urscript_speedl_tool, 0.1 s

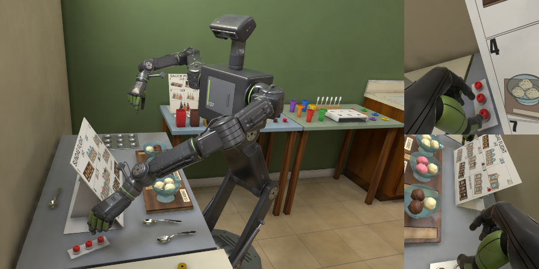R -279 487 1487, 0 100 0, -24 0 -97, 29, tips 15 16 125, 15 77 126, 6 43 74, -10 40 66, -22 39 59. L -270 666 783, -21 98 -2, 69 17 70, 16, tips 15 -25 124, 16 -68 125, 7 -44 74, -10 -40 66, -21 -39 60. Base. Camera 722, 3 38 93, 100 -8 0

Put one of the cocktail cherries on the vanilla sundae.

speedl(in_tool([0.000, 0.000, 0.000, 0.00, 0.00, 0.00]), a=5) # right
rq_move(179) # right
set_thumb([0.000, 0.000, 0.000]) # right
set_index([0.000, 0.000, 0.000]) # right
set_middle([0.000, 0.000, 0.000]) # right
set_ring([0.000, 0.000, 0.000]) # right
set_little([0.000, 0.000, 0.000]) # right
speedl(in_tool([-0.003, 0.023, 0.099, 0.00, 0.00, 0.00]), a=5) # left
rq_move(214) # left
set_thumb([0.000, 0.000, 0.000]) # left
set_index([0.000, 0.000, 0.000]) # left
set_middle([0.000, 0.000, 0.000]) # left
set_ring([0.000, 0.000, 0.000]) # left
set_little([0.000, 0.000, 0.000]) # left
set_base([0.000, 0.000, 0.00])
